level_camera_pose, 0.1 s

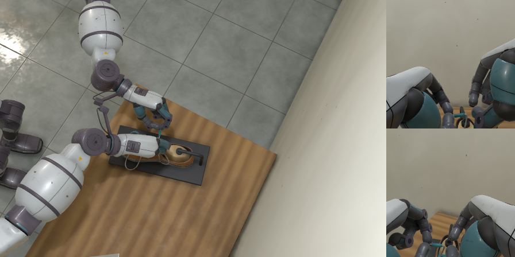R -45 1435 480, 36 86 36, 91 -23 -35, 3, tips 24 41 133, 26 75 136, 8 54 93. L -31 1445 528, 40 72 -57, -88 48 0, 0, tips 25 -49 132, 28 -66 135, 9 -56 79. Base. Camera 1613, 5 94 34, 100 -5 0
R489859370536586536591477465003t500500500i500500500m500500500 L492861382540572443412548500000t500500500i500500500m500500500 B500500500

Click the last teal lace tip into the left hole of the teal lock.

R489857372532587537591482463003 L492861382540572443413548500000t501498499i501504498
